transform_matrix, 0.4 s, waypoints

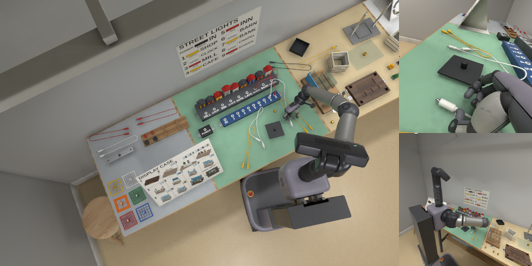R 406 -140 22, -59 2 -81, 3 100 0, 11, tips 14 23 90, 14 56 91, 5 36 62, -9 33 55. Base. Camera -34 352 1687, 28 3 -96, -21 -97 -9
matrix: -0.806 0.030 -0.590 0.406 0.025 1.000 0.017 -0.140 0.591 -0.001 -0.807 0.022; gripper: 0.011; thumb: 0.014 0.023 0.090; index: 0.014 0.056 0.091; middle: 0.005 0.036 0.062; ring: -0.009 0.033 0.055
base: 0.000 0.000 0.000

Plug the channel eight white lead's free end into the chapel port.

matrix: -0.808 0.027 -0.588 0.387 0.024 1.000 0.013 -0.139 0.588 -0.003 -0.809 -0.003; thumb: 0.014 0.022 0.090; ring: -0.009 0.033 0.054
